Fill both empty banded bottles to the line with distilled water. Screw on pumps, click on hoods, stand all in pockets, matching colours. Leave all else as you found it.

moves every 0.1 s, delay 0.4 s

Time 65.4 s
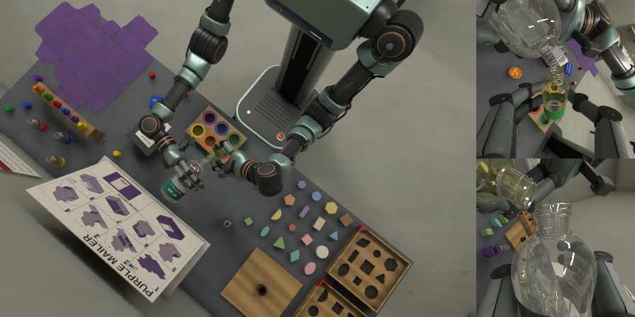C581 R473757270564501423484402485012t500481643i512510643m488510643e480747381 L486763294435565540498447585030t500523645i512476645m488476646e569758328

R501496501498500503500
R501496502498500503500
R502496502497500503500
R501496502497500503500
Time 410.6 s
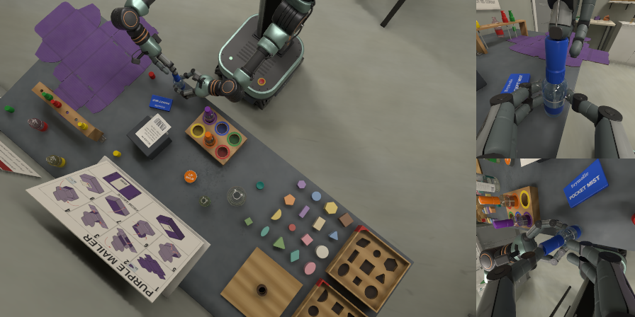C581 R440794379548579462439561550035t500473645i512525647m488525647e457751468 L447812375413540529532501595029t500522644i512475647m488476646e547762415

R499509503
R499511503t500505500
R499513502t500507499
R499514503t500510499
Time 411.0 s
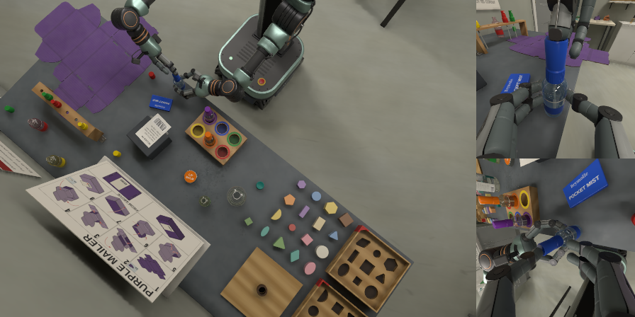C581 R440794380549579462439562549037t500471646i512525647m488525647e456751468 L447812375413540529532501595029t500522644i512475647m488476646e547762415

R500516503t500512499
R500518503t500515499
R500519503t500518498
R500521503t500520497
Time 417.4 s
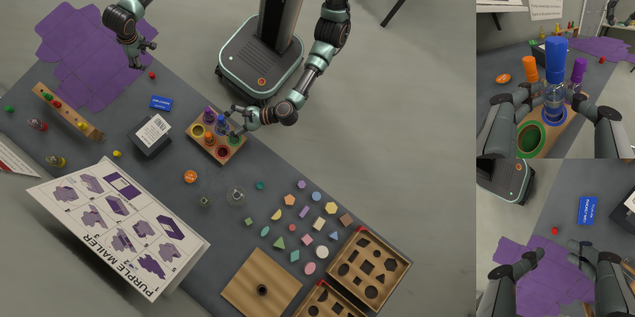C581 R416782385500600500485500401034t500474646i512525647m488525647e456736454 L490798331409541497497502600029t500521644i512475647m488476646e582760402

L500498502
hold
hold
hold
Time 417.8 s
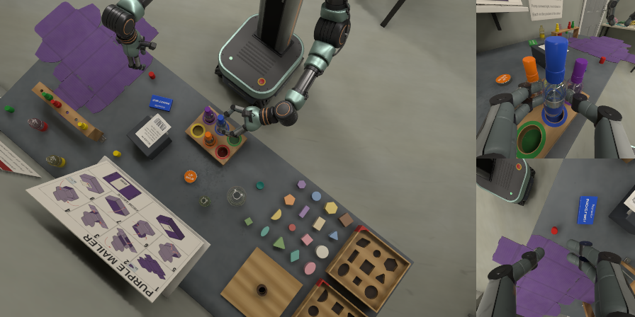C581 R416782385500600500485500401034t500474646i512525647m488525647e455736454 L490798331409541497497502600029t500521644i512475647m488476646e581760402

hold
hold
hold
hold
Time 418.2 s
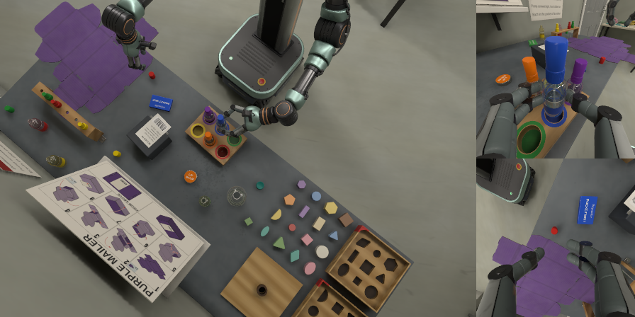C581 R416782385500600500485500401034t500474646i512525647m488525647e455736454 L490798331409541497497502600029t500521644i512475647m488476646e582760402

hold
hold
hold
hold
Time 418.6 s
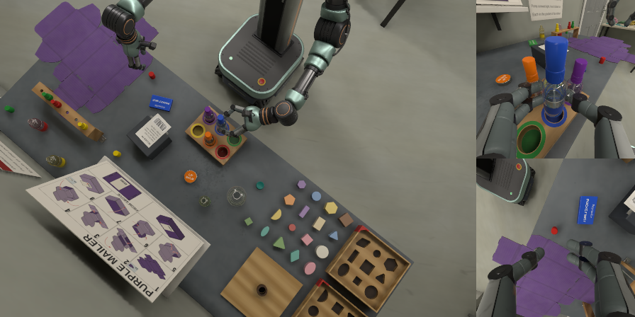C581 R416782385500600500485500401034t500474646i512525647m488525647e455736454 L490798331409541497497502600029t500521644i512475647m488476646e582760402

hold
L500500502
L500502502
L500504502
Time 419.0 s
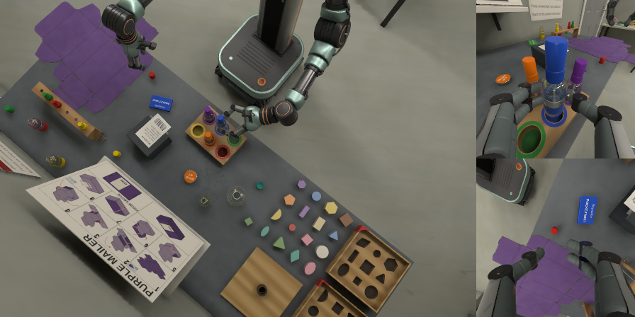C581 R416782385500600500485500401034t500474646i512525647m488525647e455736454 L490798331409541497497502600029t500521644i512475647m488476646e582760402

L500504502
L500504502500500500500
L500505502
L500505502
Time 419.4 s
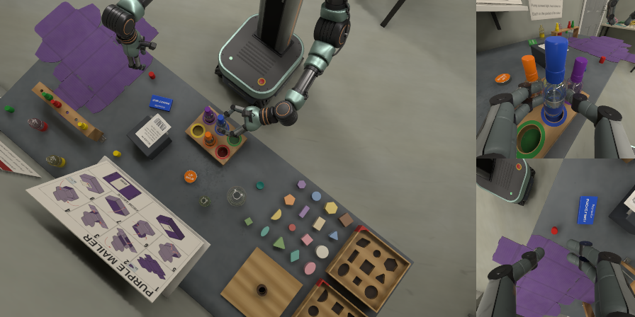C581 R416782385500600500485500401034t500474646i512525647m488525647e455736454 L490799331409541497497502600029t500521644i512475647m488476646e581760402

L500504502
L500504502
L500505502
L500505501
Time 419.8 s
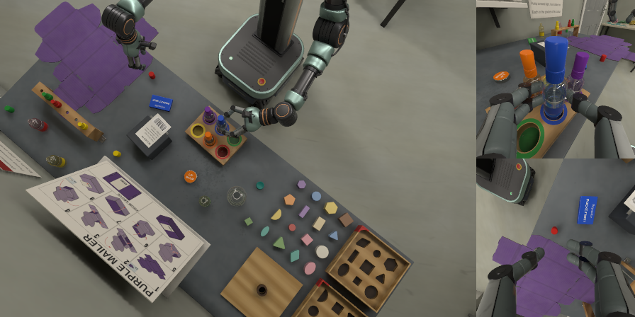C581 R416782385500600500485500401034t500474646i512525647m488525647e455736454 L490802331409541497497501600029t500521644i512475647m488476646e580760402

L500504501
L500504501
L500504502
L500505502
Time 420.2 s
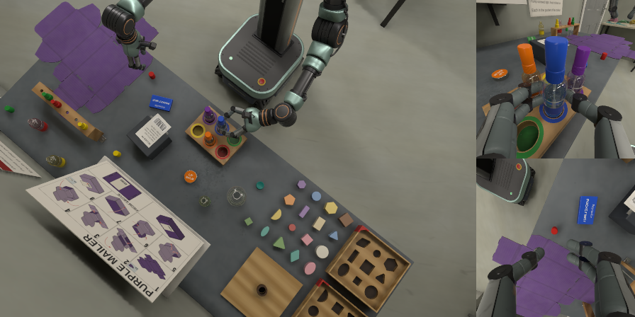C581 R416782385500600500485500401034t500474646i512525647m488525647e455736454 L490804331409541497497501600029t500521644i512475647m488476646e580760402

L500505502
L500504501
L500504501
L500505501
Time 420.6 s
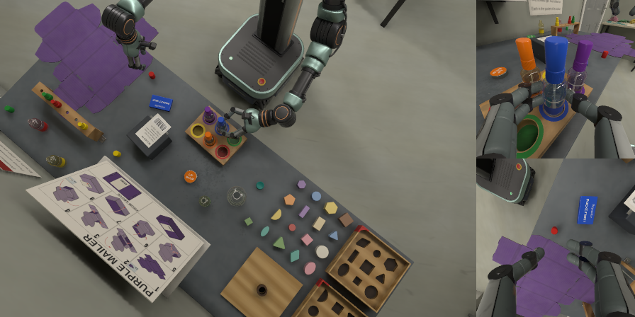C581 R416782385500600500485500401034t500474646i512525647m488525647e455736454 L490807331409540497497501600029t500521644i512475647m488476646e578760402

L500505501
L500505502
L500504502
L500498502
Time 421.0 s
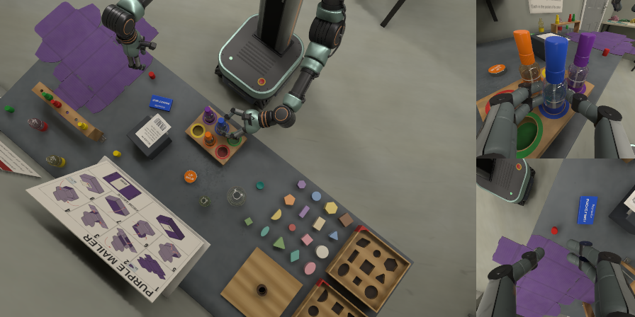C581 R416782385500600500485500401034t500474646i512525647m488525647e455736454 L490809331409541497497501600029t500521644i512475647m488476646e577760401

hold
hold
hold
hold
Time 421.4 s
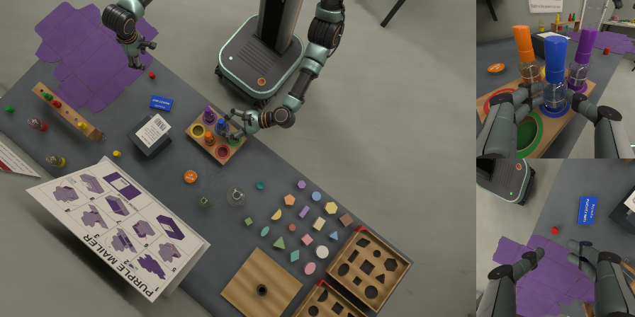C581 R416782385500600500485500401034t500474646i512525647m488525647e455736454 L490810331408540497497502600029t500521644i512475647m488476646e576760401

hold
hold
hold
hold
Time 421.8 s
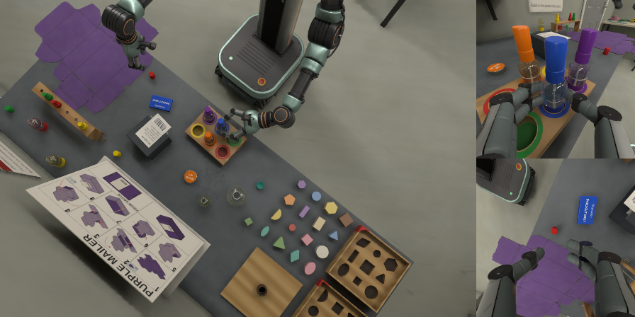C581 R416782385500600500485500401034t500474646i512525647m488525647e455736454 L490810331409541497497501600029t500521644i512475647m488476646e576760401

hold
hold
hold
hold
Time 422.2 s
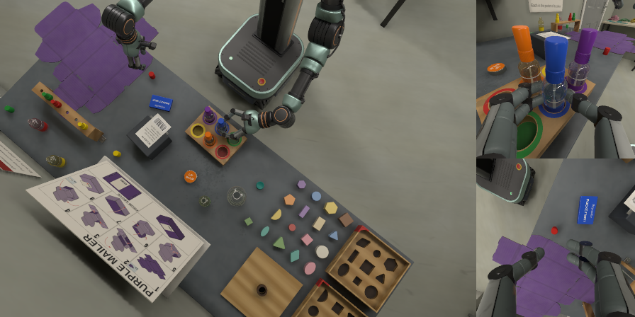C581 R416782385500600500485500401034t500474646i512525647m488525647e455736454 L490810331409541497497501600029t500521644i512475647m488476646e576760401

hold
hold
hold
hold
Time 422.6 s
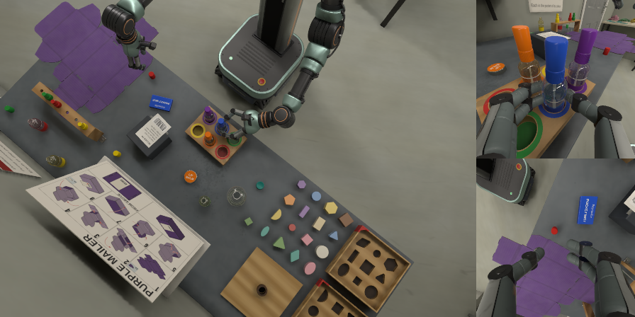C581 R416782385500600500485500401034t500474646i512525647m488525647e455736454 L490810331409541497497501600029t500521644i512475647m488476646e576760401

hold
hold
hold
hold
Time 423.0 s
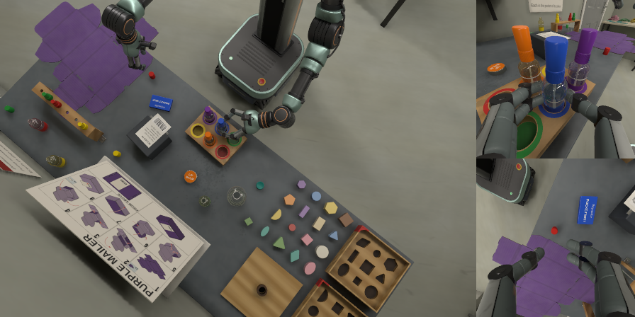C581 R416782385500600500485500401034t500474646i512525647m488525647e455736454 L490810331409541497497501600029t500521644i512475647m488476646e576760401

hold
hold
hold
hold
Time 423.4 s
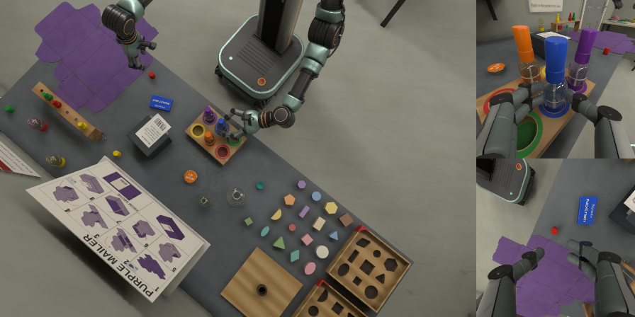C581 R416782385500600500485500401034t500474646i512525647m488525647e455736454 L490810331409541497497501600029t500521644i512475647m488476646e576760401

hold
hold
hold
Lt500475489i500524491m500522492
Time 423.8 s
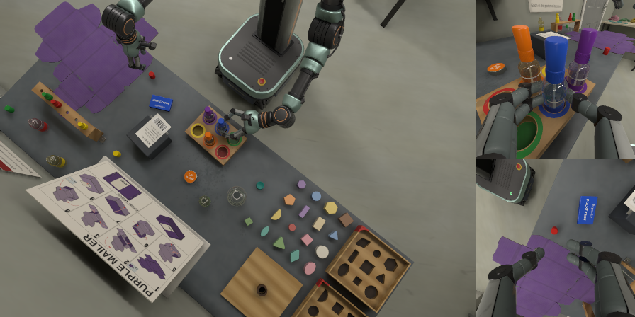C581 R416782385500600500485500401034t500474646i512525647m488525647e455736454 L490810331409541497497501600029t500521644i512475647m488476646e576760401

R500499501 Lt500488496i500512496m500511497
Lt500505501i500499499m500498500
Lt500510502i500495500m500494501
Lt500511501i500494500m500493500
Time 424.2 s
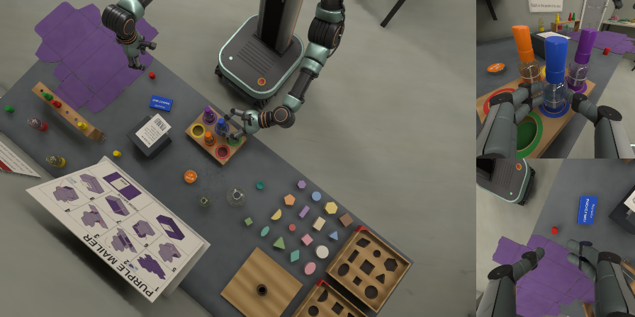C581 R416782385500600500485500401034t500474646i512525647m488525647e455736454 L490810331409541497497501600029t500521644i512475647m488476646e576760401

L501498501
L505494501t500503500i500498500m500498500
L509488501500499499500t500499500
R501499502 L515480502
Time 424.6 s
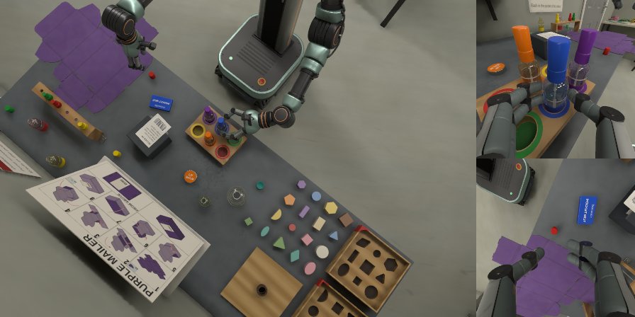C581 R416782385500600500485500401034t500474646i512525647m488525647e455736453 L490810331409541497497501600042t500530646i512471647m488471647e576760401

L519472502500500500500t500503500i500496500m500496500
L520462502499502500500
L516453502498503500500
L503449506497505499500
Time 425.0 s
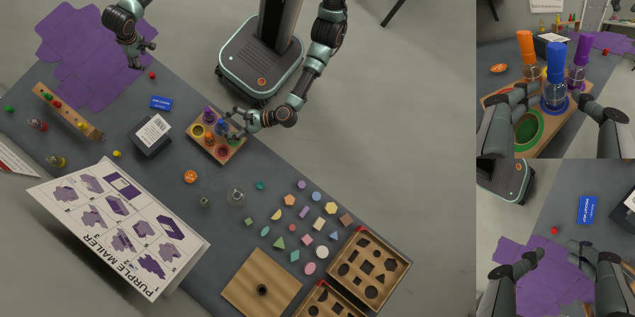C581 R416782385500600500485500401034t500474646i512525647m488525647e455736453 L493806331409541496496501600047t500532646i512469647m488469647e582760402

L488449511495507497500
L471459518495509496500
L460469525496510495500
L454479529496509495500
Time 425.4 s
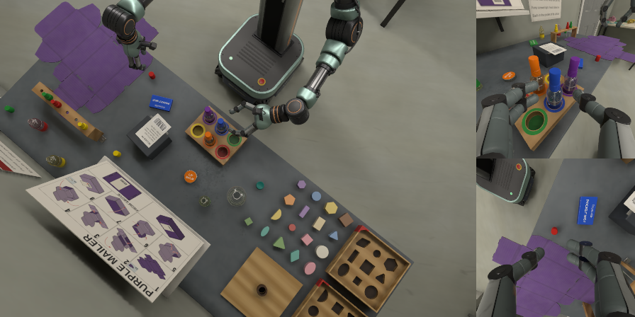C581 R416782385500600500485500401034t500474646i512525647m488525647e455736453 L499788332409542498500504600053t500536645i512465647m488465647e593757401

L453485531496508494500
L453487532497508494500
L454488532497508494500
L454488532497508494500
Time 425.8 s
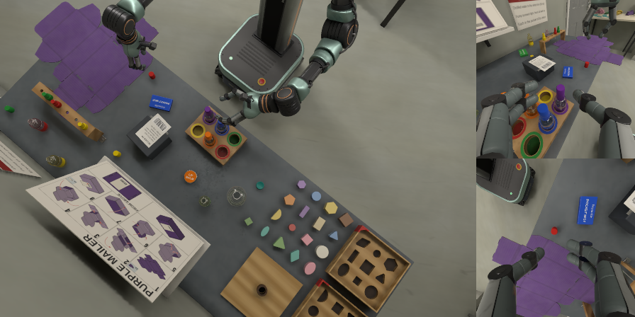C581 R416782385500600500485500401034t500474646i512525647m488525647e455736453 L485776340413548507513510599054t500536645i512465647m488465647e583759400

L454488533497507494500
L458489531497506494500
L462489529497506495500
L472491522498504496500
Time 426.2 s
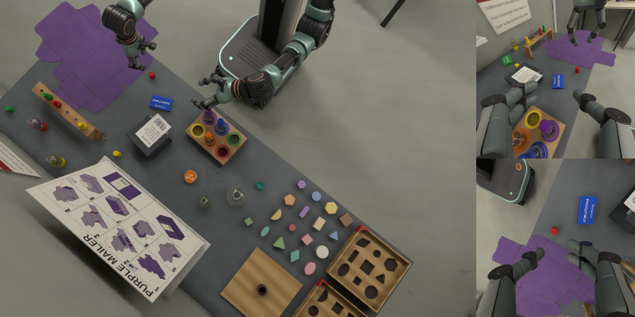C581 R416782385500600500485500401034t500474646i512525647m488525647e456736453 L465771353418556514525512596054t500536645i512465647m488465647e560761405

L483493514498503497500
L494497507
L499498503
hold
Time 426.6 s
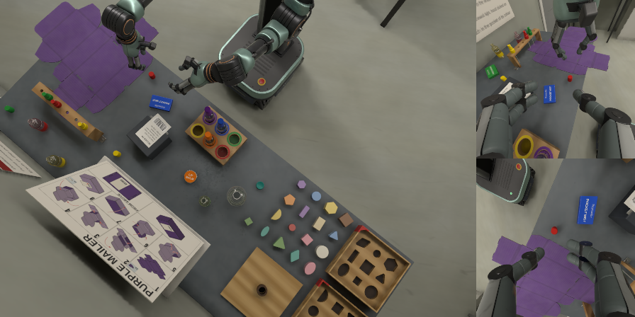C581 R416782385500600500485500401034t500474646i512525647m488525647e456736453 L451768363423562518533514594054t500536645i512465647m488465647e545759410

hold
hold
hold
hold
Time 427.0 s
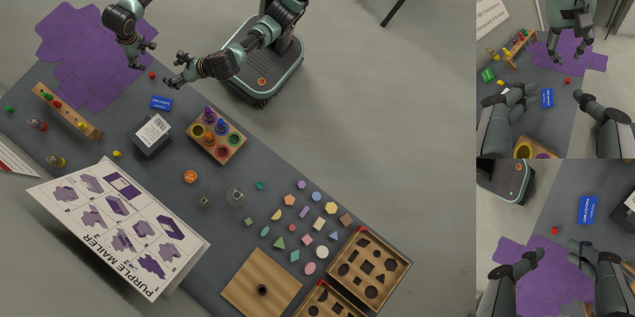C581 R416782385500600500485500401034t500474646i512525647m488525647e456736453 L448767366425564518535514593054t500536645i512465647m488465647e539758413

hold
hold
hold
hold
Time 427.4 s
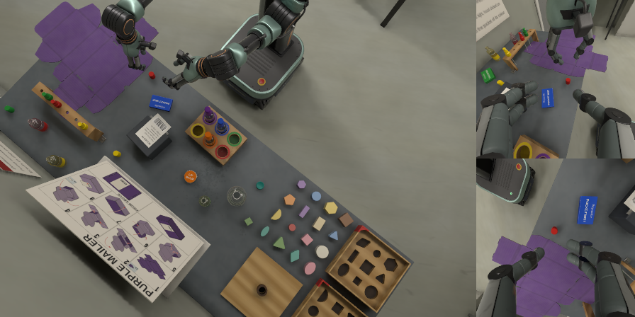C581 R416782385500600500485500401034t500474646i512525647m488525647e456736453 L448767366425564518535514593054t500536645i512465647m488465647e539758413

B502499500
B506497500
B514495500
L499500500 B522491501
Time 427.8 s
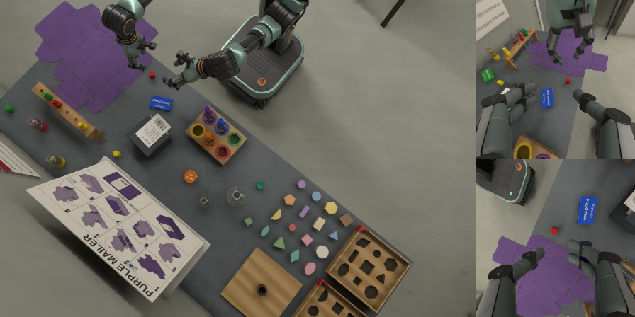C581 R416782385500600500485500401034t500474646i512525647m488525647e456736453 L448767366425564518535514593054t500536645i512465647m488465647e539758413

B529488501
B535485501
B542484500
B548481501
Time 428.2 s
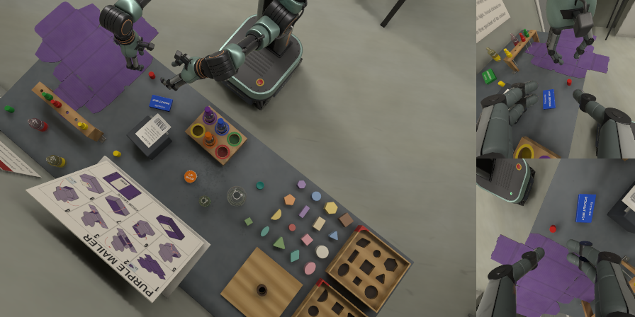C581 R412781383499600500485500401034t500474646i512525647m488525647e451735451 L444766363425563518534514593054t500536645i512465647m488465647e535757410

B552479501
B556477501
B559476501
B561475501
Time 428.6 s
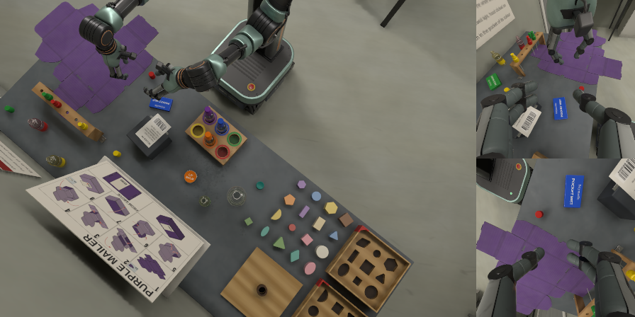C581 R396782373500600500485500401034t500474646i512525647m488525647e435735442 L428767354425563518534514593054t500536645i512465647m488465647e519758401

B563475501
B562475501
B563475502
L501499501 B561475502
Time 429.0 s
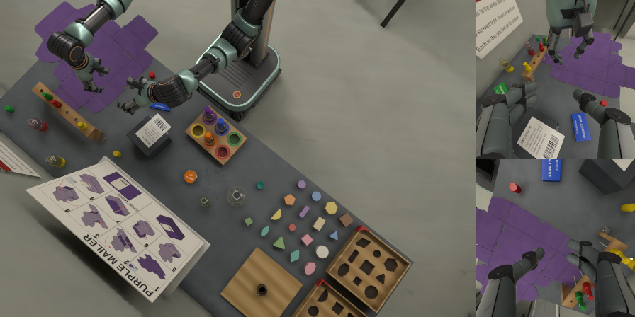C581 R374782360500600500486500401034t500474646i512525647m488525647e413736429 L406767341425564518534514593054t500536645i512465647m488465647e497758388

B559476501
B555477501
B552479501
B547481501
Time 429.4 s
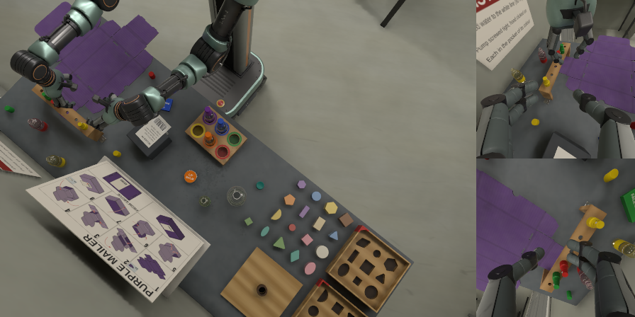C581 R350782346500600500486500401034t500474646i512525647m488525647e389736415 L383767327425564518534514593054t500536645i512465647m488465647e473758375

B541483500
B534486501
B528489501
B521492501
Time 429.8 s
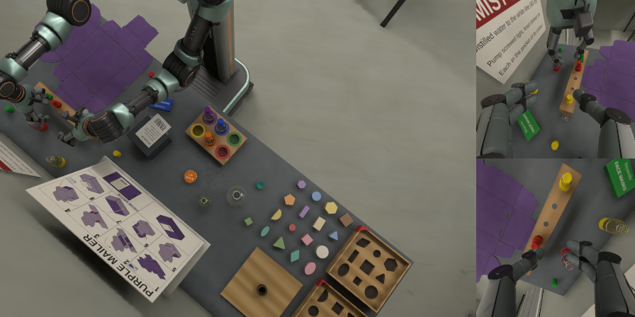C581 R330782334500600500486500401034t500474646i512525647m488525647e369736403 L362767315425564517533514593054t500536645i512465647m488465647e453758363

B513495500
hold
hold
hold
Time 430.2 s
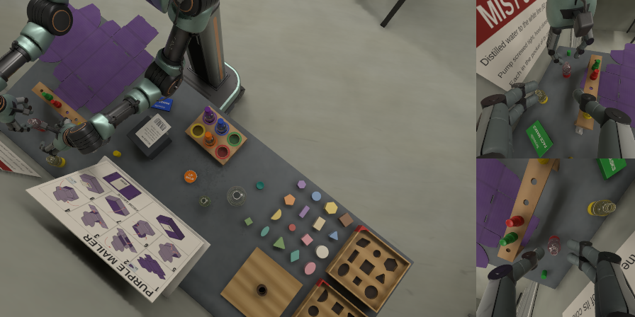C581 R319782327500600500487500401034t500474646i512525647m488525647e358736396 L351767308425564517533514593054t500536645i512465647m488465647e442758357

B500500500
hold
hold
R497503503
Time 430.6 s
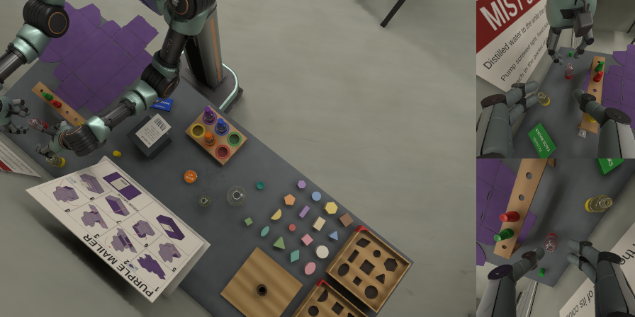C581 R319781327500600500487500401034t500474646i512525647m488525647e357736396 L351767308425563517533514593054t500536645i512465647m488465647e441758356

R495505508
R491510514
R488513516
R489512514
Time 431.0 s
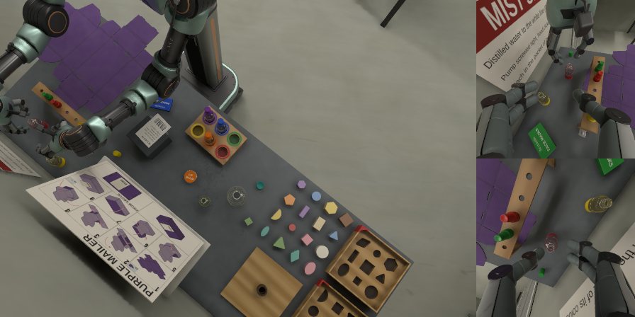C581 R318782326500600500487500401034t500474646i512525647m488525647e356736396 L350767307425564517533514593054t500536645i512465647m488465647e441758356

R492509510500501500500
R496504505
hold
hold
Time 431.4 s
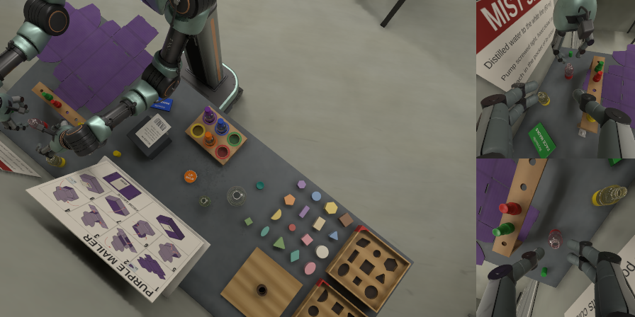C581 R313787332500600500487500401034t500474646i512525647m488525647e354739399 L350767308425564517533514593054t500536645i512465647m488465647e441758356

hold
hold
hold
hold
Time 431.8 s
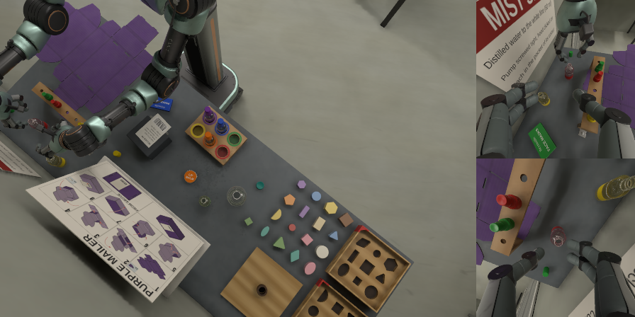C581 R312788333500600500486500401034t500474646i512525647m488525647e354740400 L350767307425564517533514593054t500536645i512465647m488465647e441758356

hold
R501498501
R501498500
hold
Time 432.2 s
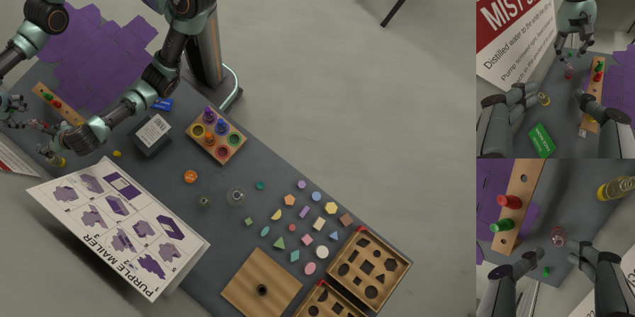C581 R312788333500600500486500401034t500474646i512525647m488525647e354740400 L350767308425564517533514593054t500536645i512465647m488465647e441758356

hold
R501499501
hold
hold
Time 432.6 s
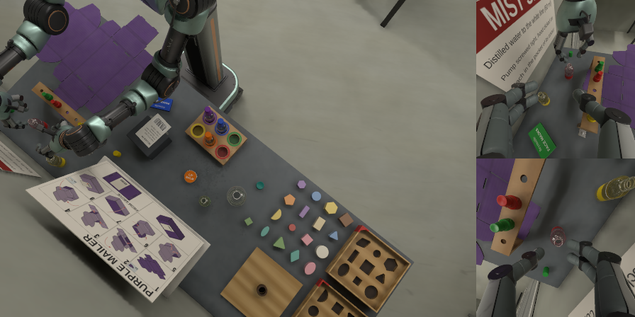C581 R312788332500600500486500401034t500474646i512525647m488525647e354740400 L350767308425564517533514593054t500536645i512465647m488465647e441758356

hold
hold
hold
hold
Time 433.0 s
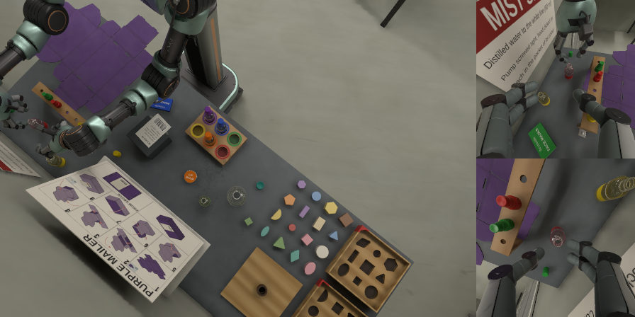C581 R312788332500600500486500401034t500474646i512525647m488525647e354740400 L350767308425564517533514593054t500536645i512465647m488465647e441758356

hold
hold
hold
hold
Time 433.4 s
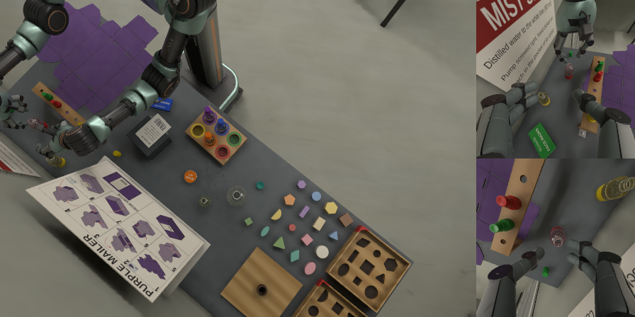C581 R312788332500600500486500401034t500474646i512525647m488525647e354740400 L350767308425564517533514593054t500536645i512465647m488465647e441758356

hold
hold
hold
R500505501
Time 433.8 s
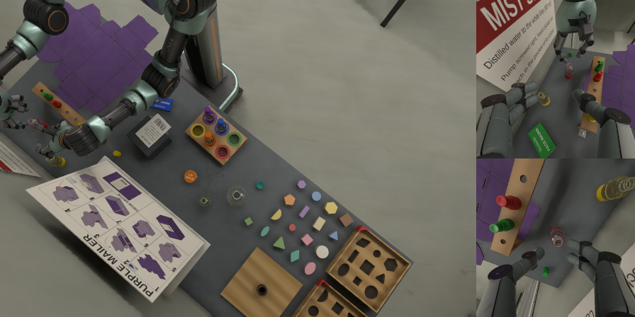C581 R312788332500600500486500401034t500474646i512525647m488525647e354740400 L350767308425564517533514593054t500536645i512465647m488465647e441758356

R498513501
R497522501
R498527501499499500500t500504500i500495500m500496500
R499524501t500505500i500494500m500495500
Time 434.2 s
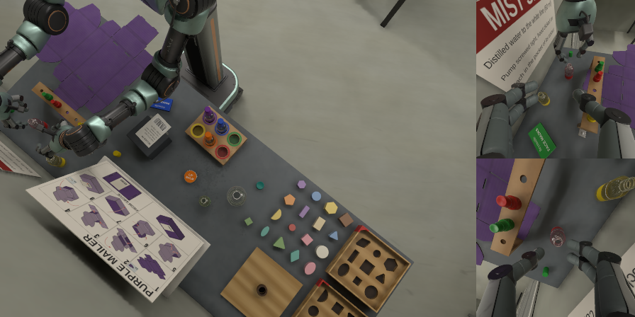C581 R312789332500600500486500401034t500474646i512525647m488525647e354740400 L350767308425564517533514593054t500536645i512465647m488465647e441758356

R500516501t500505500i500494500m500495500
R501507501t500505500i500494500m500495500
Rt500505500i500494500m500495500
Rt500505500i500494499m500495500
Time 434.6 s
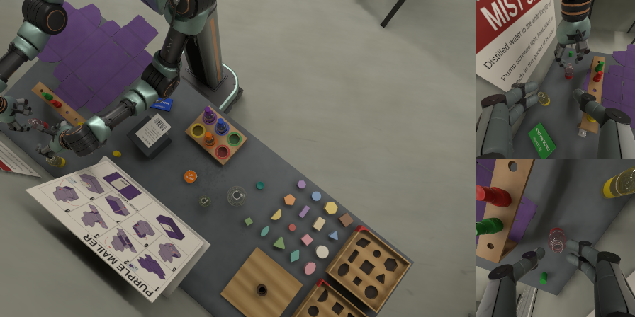C581 R311799332500600500487500401028t500477646i512522647m488522647e353740401 L350767308425564517533514593054t500536645i512465647m488465647e441758356

Rt500505500i500494499m500495500
Rt500505500i500494500m500495500
Rt500501500i500498500m500495500
Rt500504499i500498499m500497499
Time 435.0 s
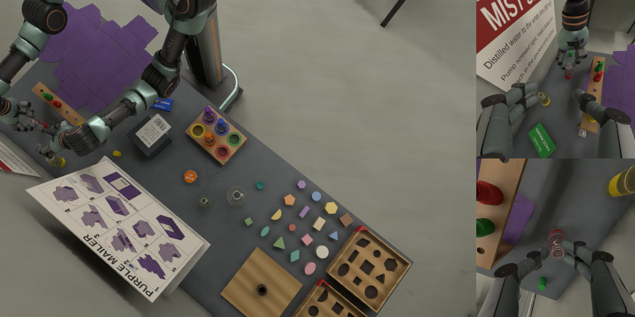C581 R311801332500600500486500401017t500482646i512516647m488517647e353740401 L350767308425564517533514593054t500536645i512465647m488465647e441758356

Rt500510495i500493496m500493497
Rt500517492i500488495m500489495
Rt500517492i500487495m500488495
Ri500487495m500488495
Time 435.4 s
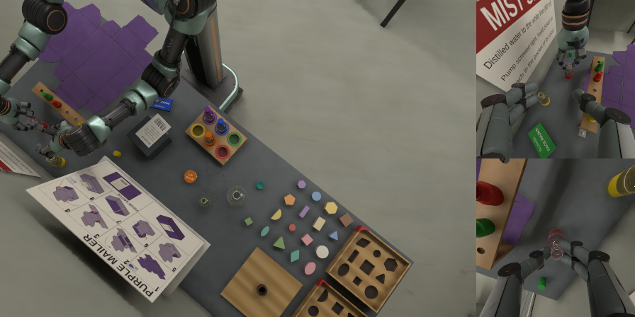C581 R311801332500600499487499401011t500485646i512513647m488513647e353740401 L350767308425564517533514593054t500536645i512465647m488465647e441758356

hold
hold
R501493501 L500497500499499501500
R500487501 L499495498498498502500
